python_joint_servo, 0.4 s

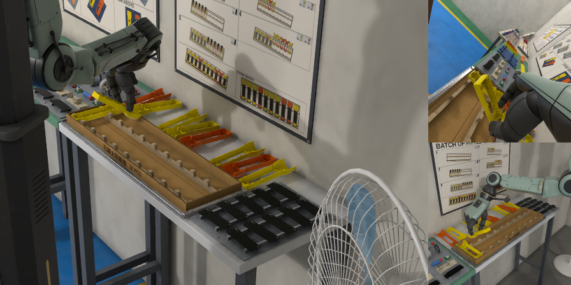R joints 10 -1 91 34 -72 -77, 522 36 70, 12 -6 -99, 52 85 1, 20, tips 20 30 148, 20 84 149, 8 54 76, -13 52 67. Torso joints 829. Base. Camera -1048 -807 870, 83 31 -46, 36 -93 2
arm.servo_j([0.178, -0.013, 1.594, 0.597, -1.255, -1.339])
arm.gripper.move(0.020)
arm.move_thumb(0.020, 0.030, 0.148)
arm.move_index(0.020, 0.084, 0.149)
arm.move_middle(0.008, 0.054, 0.076)
arm.move_ring(-0.013, 0.052, 0.067)
torso.move(0.829)
base.move(0.000, 0.000, 0.000)

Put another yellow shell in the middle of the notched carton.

arm.servo_j([0.372, 0.162, 1.394, 0.639, -1.335, -1.570])
arm.gripper.move(0.022)
arm.move_thumb(0.020, 0.028, 0.148)
arm.move_index(0.020, 0.085, 0.149)
arm.move_middle(0.008, 0.054, 0.083)
arm.move_ring(-0.013, 0.051, 0.074)
